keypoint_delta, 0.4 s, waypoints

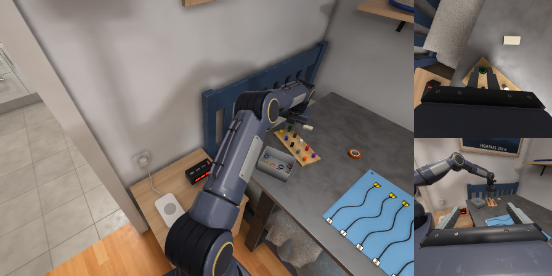R 409 438 32, -24 7 97, 96 -14 25, 110. L 356 652 675, 14 97 19, 84 -1 -54, 18. Camera 698, -1 73 68, 100 2 0

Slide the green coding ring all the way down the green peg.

R500500500 L500510500495500503505500496
